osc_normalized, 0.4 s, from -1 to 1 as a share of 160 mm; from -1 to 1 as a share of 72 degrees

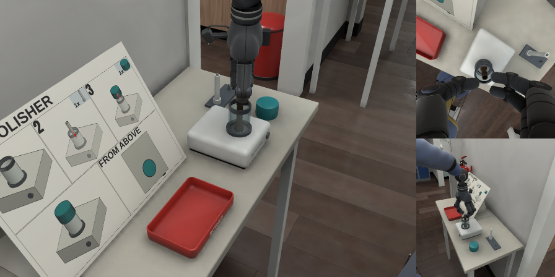R 608 106 1018, 5 -4 -100, 75 -66 6, 20, tips 0 -24 159, 15 19 160, -15 19 160. Camera -2 685 1566, 61 -48 -63, -62 -78 0

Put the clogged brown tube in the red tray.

[-0.004, 0.024, -0.128, 0.002, -0.003, -0.012, 0.80, 0.000, 0.017, 0.001, 0.000, -0.003, -0.007, 0.000, -0.005, 0.000]
